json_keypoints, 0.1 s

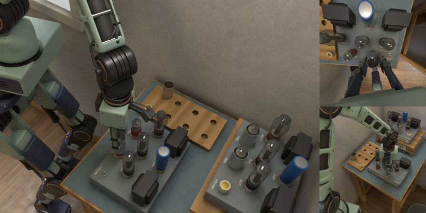R 401 -178 126, 0 0 -100, 2 -100 0, 35. Base. Camera 545 -605 833, -7 63 -78, 97 21 8
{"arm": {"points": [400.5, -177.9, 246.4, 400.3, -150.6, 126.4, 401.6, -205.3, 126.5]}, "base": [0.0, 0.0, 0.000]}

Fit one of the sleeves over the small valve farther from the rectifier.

{"arm": {"points": [400.6, -177.8, 240.5, 400.6, -155.1, 120.5, 401.7, -200.7, 120.5]}, "base": [-0.2, -0.2, 0.000]}
